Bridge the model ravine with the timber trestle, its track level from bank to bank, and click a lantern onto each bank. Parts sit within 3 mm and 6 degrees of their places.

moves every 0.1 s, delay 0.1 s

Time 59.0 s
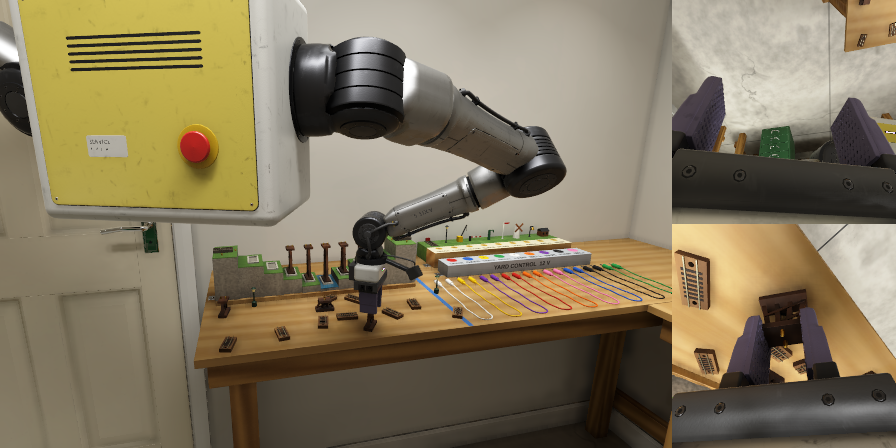C513 R515595460500600500467500406029e582511434 L357459477500600499599500485094e313429410

R494481503500499500500
R481478512500496500500
R465479521500493500500e478496535
R451480529500490500500e466497547
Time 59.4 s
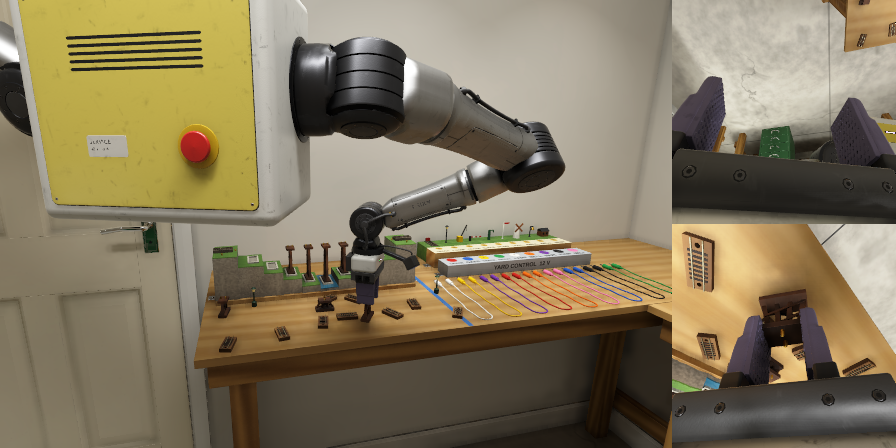C513 R509588463500600500471500404029e578508441 L357459477500600499599500485094e313429410

R445481532500488500500e456497551
R441482534500486500500
R441482535500484500500
R441481535500484501500
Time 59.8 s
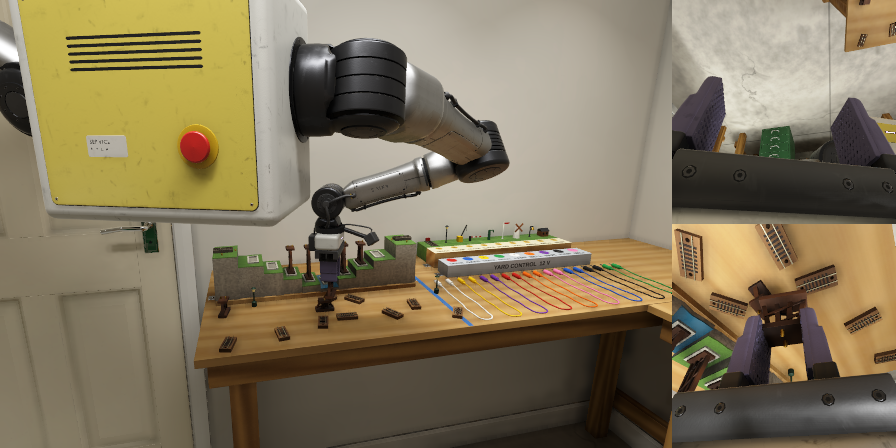C513 R485580477500600500489500401029e558507462 L357459477500600499599500485094e313429410

R442481535500484501500
R445483538500485500500
R450485541501486500500
R463490542501489501500
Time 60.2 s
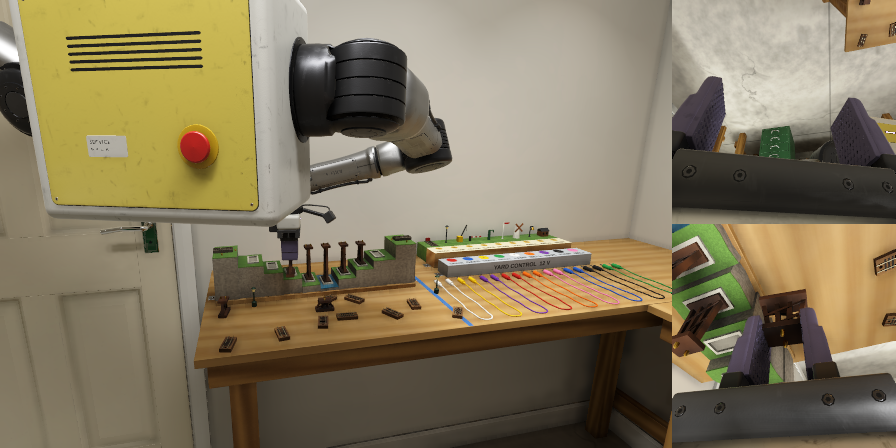C513 R461572493500600499512499401029e535504474 L357459477500600499599500485094e313429410

R477496541500492501500
R490502532500496500500
R495506521501498500500
R499508509501499500500
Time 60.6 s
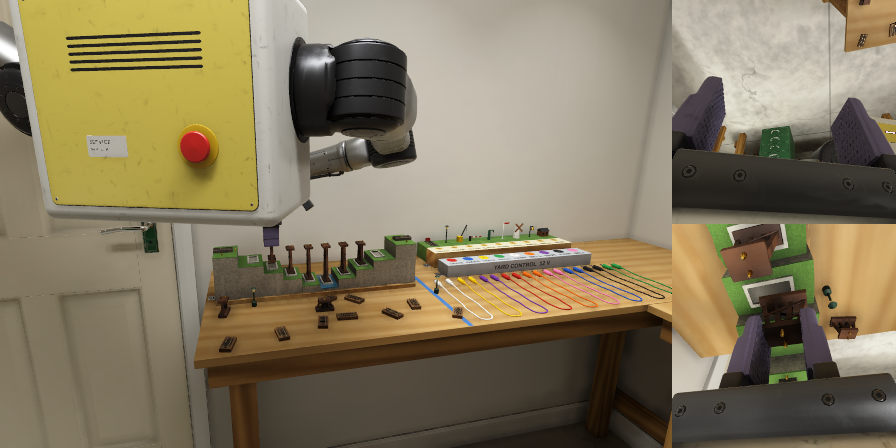C513 R452570507500600499522499402029e525504477 L357459478500600500599500485094e313429410

R501507503
hold
hold
hold
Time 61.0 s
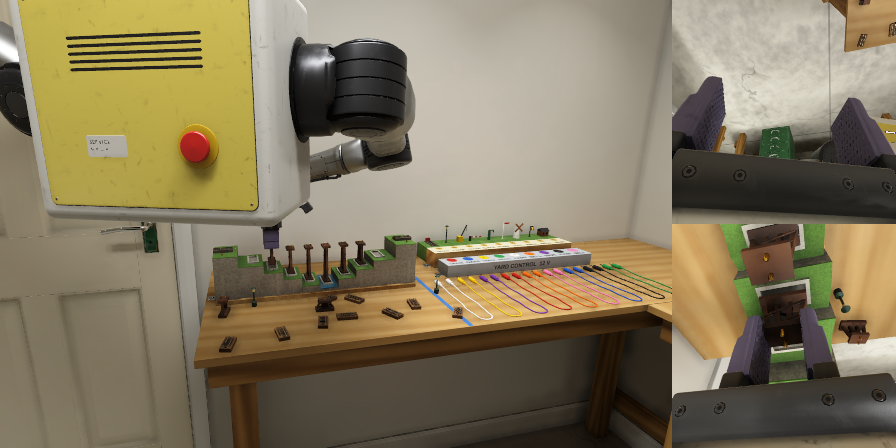C513 R452573509500600500523500403029e524505477 L357459477500600499599500485094e313429410

R500502500
R500504500
R500505499
R500506499
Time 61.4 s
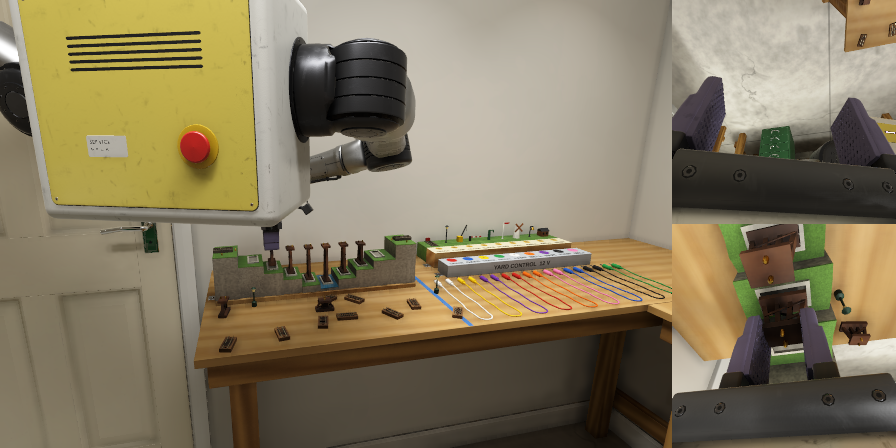C513 R452574509500600500523500403029e523506477 L357459477500600500599500485094e313429410

R500506500
R500505501
hold
R500501500
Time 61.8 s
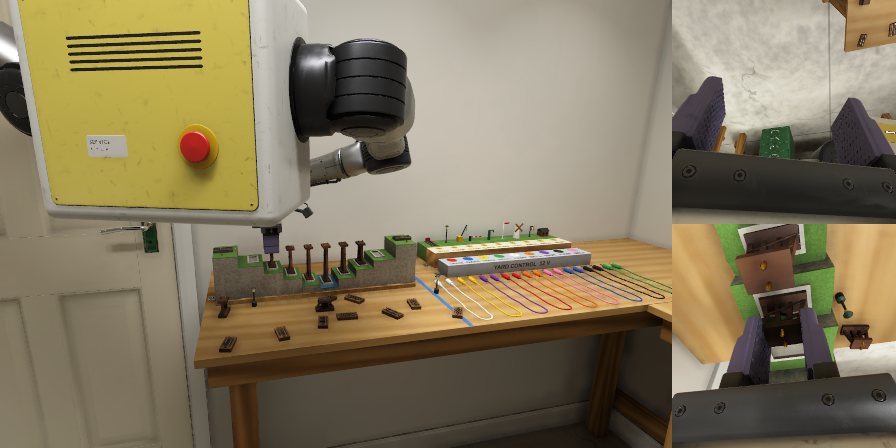C513 R451576509500600500523500403029e523507477 L357459477500600500599500485094e313429410

hold
hold
R500501500500500500510
R500501500500500500509
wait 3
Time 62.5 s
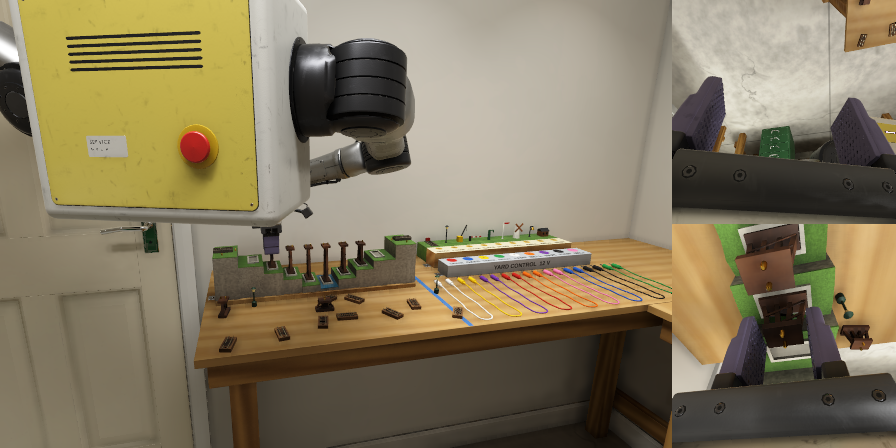C513 R451576509500600500523500403038e523507477 L357459477500600499599500485094e313429410

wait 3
R500490499
R499481497500499500500
R493479489501491499500
R485484478501482499497
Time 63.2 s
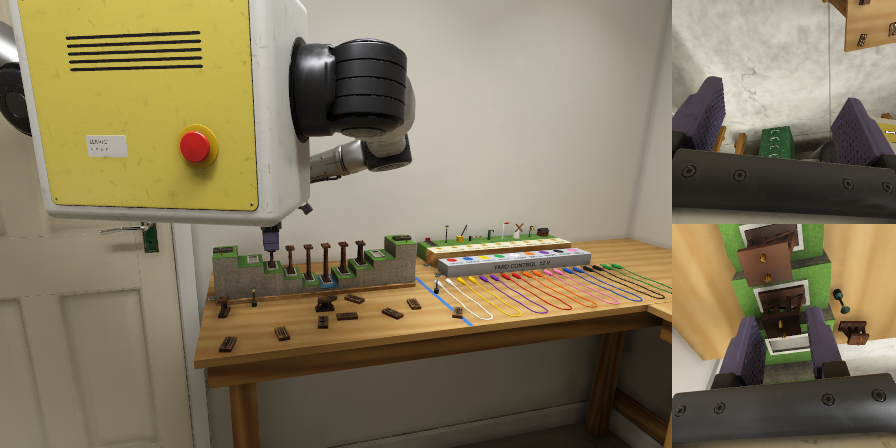C513 R451572509500600500524500403038e524505477 L357459477500600499599500485094e313429410

R479492469502472498500
R478499466503466497500e487491504
R479503466503463497500e485493504
R479504468503463498500e482494504
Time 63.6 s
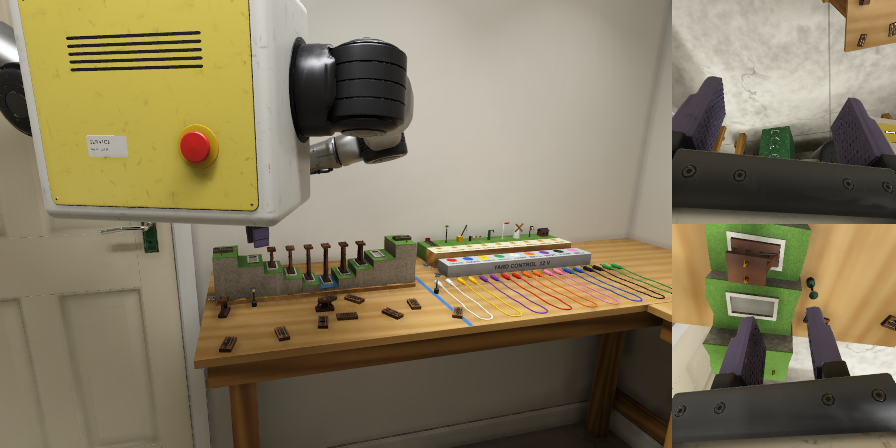C513 R443568495502600505563502423035e518500479 L357459477500600499599500485094e313429410

R480506469503463498500e481497503
R480507470503463498500
R479511468503463497500
R478516467503464497500
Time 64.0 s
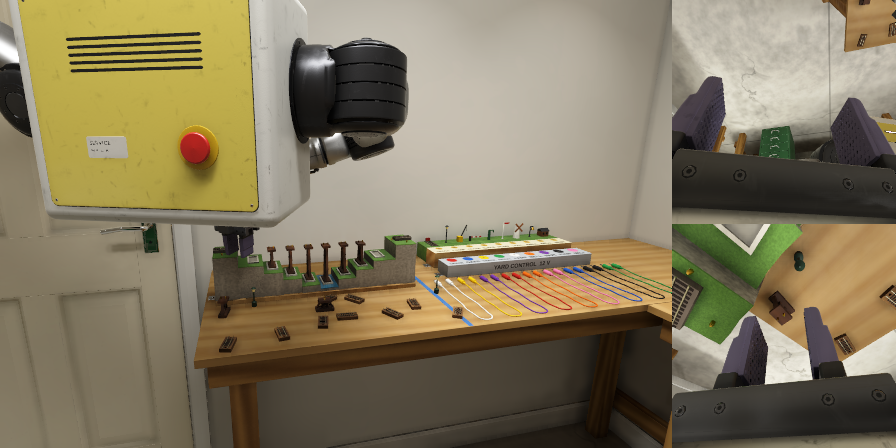C513 R434571482501599511595502468035e509499480 L357459477500600499599500485094e313429410

R482524472503472498500
R488529481502482499500
R494527490500491500500
R498520497500497500500
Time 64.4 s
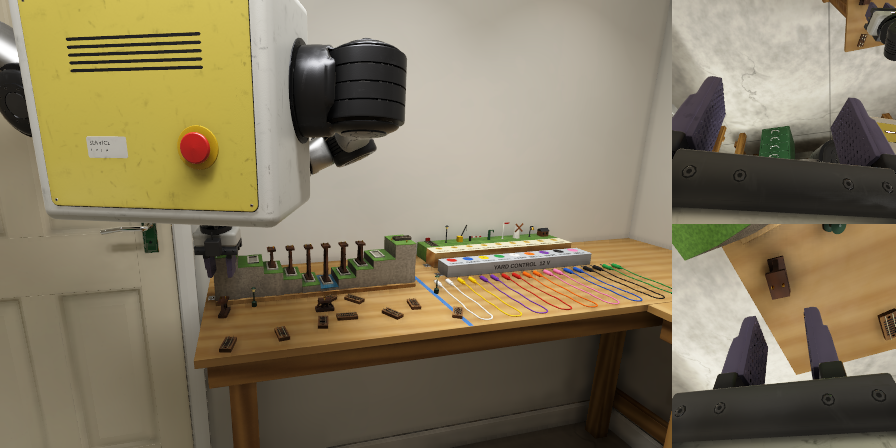C513 R427582471500599515600500505035e501505479 L357459477500600499599500485094e313429410

R500513500
R500508500
hold
hold
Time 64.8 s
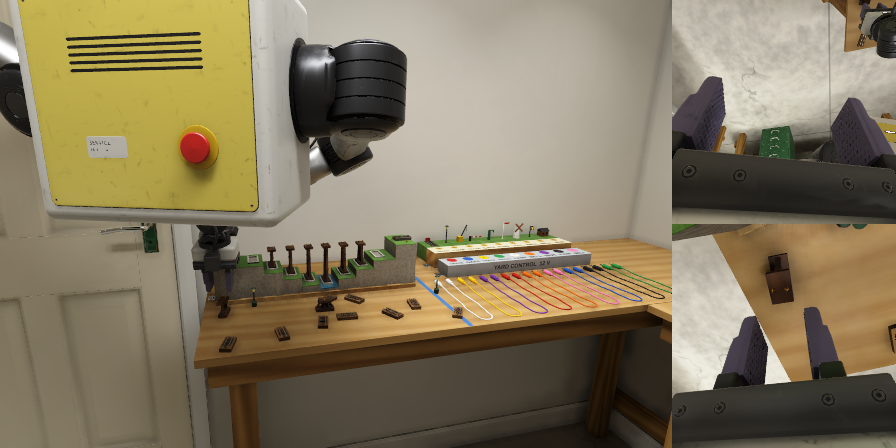C513 R427587471499599515600500506035e500507478 L357459477500600499599500485094e313429410

R500500500
hold
R500501501
R500506507
R499512513
R499519514
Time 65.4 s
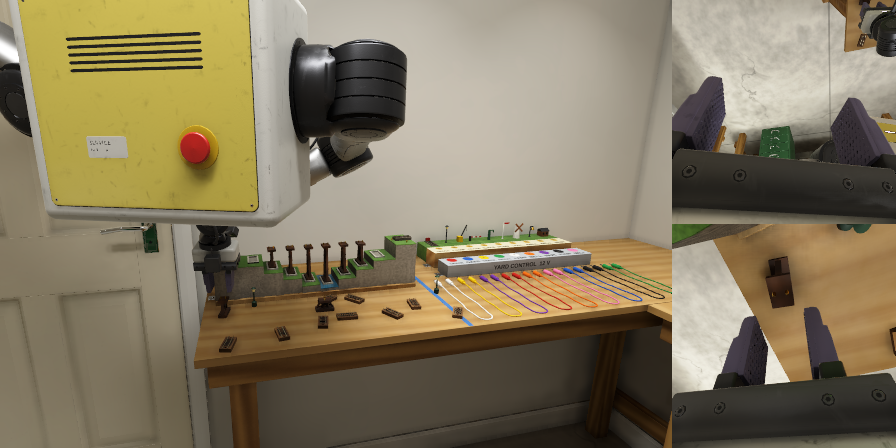C513 R427589473499599515600500505035e500509478 L357459477500600500599500485094e313429410

R499524512
R500522507
R500515502
R500507500
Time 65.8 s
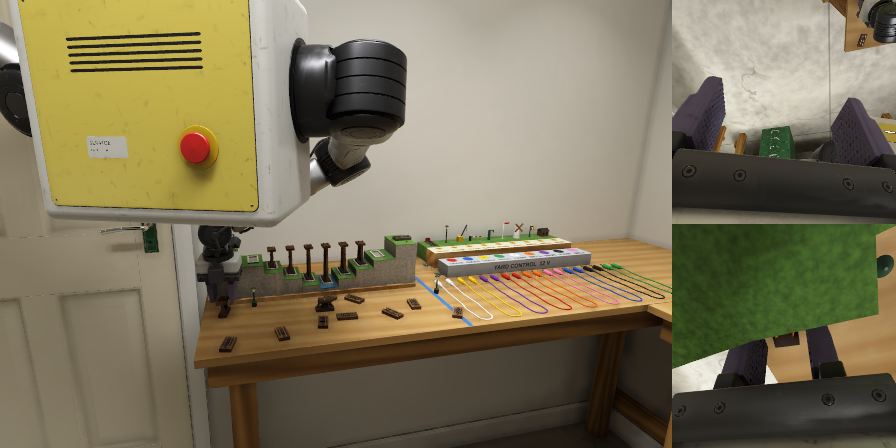C513 R427598477499599515600500505035e499514476 L357459477500600499599500485094e313429410

hold
R500500500
R500500500500500500465
hold
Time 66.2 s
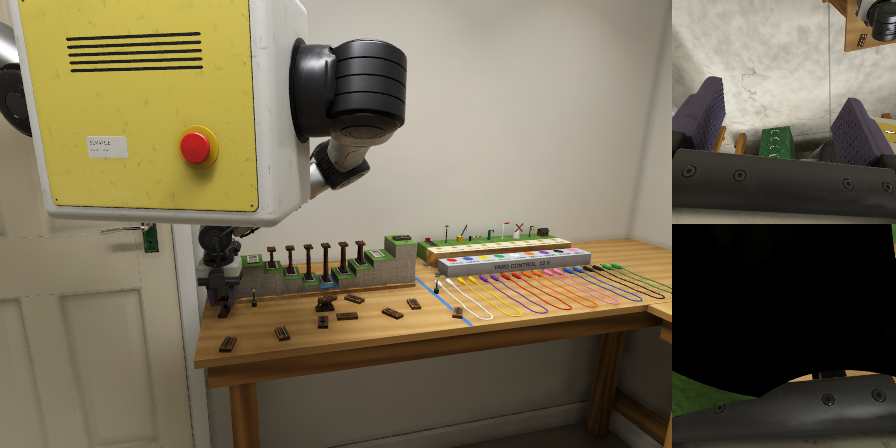C513 R427599477499599515600500505035e499514476 L357459477500600499599500485094e313429410

hold
hold
hold
hold
